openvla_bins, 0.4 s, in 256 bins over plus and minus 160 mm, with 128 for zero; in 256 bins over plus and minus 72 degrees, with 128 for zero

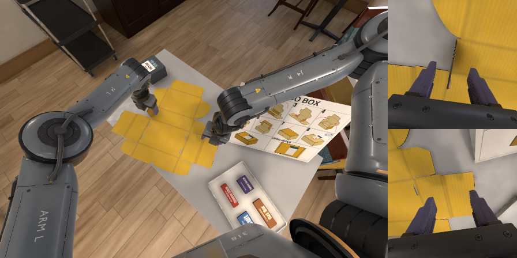R 75 44 635, -11 32 94, 93 36 -1, 60. L -220 -98 736, 0 36 93, 94 33 -13, 57. Base. Head -20 69. Camera 1506, 0 -36 -93

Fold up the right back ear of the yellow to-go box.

102 88 172 128 128 128 162 127 168 136 128 128 128 221 128 128 128 128 128
